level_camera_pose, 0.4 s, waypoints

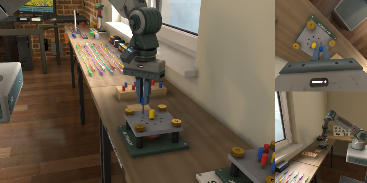R 21 306 747, 0 100 0, -89 0 46, 11. Base. Camera 428, 1 35 94, 100 -2 0
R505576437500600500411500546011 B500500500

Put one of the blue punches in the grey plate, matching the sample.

R505578437500600500411500546000
